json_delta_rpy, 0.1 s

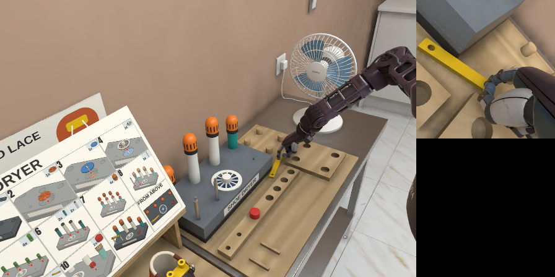R 374 -449 35, -18 5 -98, 95 -25 -18, 0, tips 28 65 79, 24 91 102, 4 34 54, -9 32 50, -19 32 46. Base. Camera 322 514 794, 30 -77 -57, -95 -31 -8

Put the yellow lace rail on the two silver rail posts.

{"arm": {"position": {"x": 1.5, "y": -6.4, "z": -0.2}}}
